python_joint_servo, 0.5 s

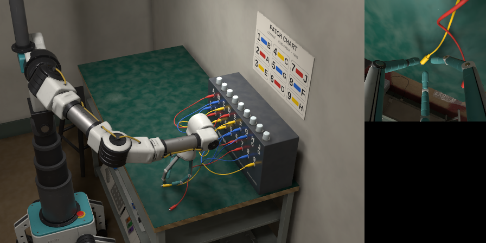R joints 56 65 -63 76 -92 103 -74, 420 -424 36, -40 12 -91, -14 -99 -7, 29, tips 0 -20 199, 18 10 200, -18 11 200. Torso joints 366. Base. Camera -79 -1931 1489, 28 76 -59, 94 -35 0
arm.servo_j([0.976, 1.135, -1.098, 1.325, -1.611, 1.796, -1.297])
arm.gripper.move(0.029)
arm.move_thumb(0.000, -0.020, 0.199)
arm.move_index(0.018, 0.010, 0.200)
arm.move_middle(-0.018, 0.011, 0.200)
torso.move(0.366)
base.move(0.000, 0.000, 0.000)

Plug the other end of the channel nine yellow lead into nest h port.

arm.servo_j([0.931, 1.128, -1.100, 1.291, -1.604, 1.733, -1.263])
arm.gripper.move(0.028)
arm.move_thumb(0.000, -0.021, 0.199)
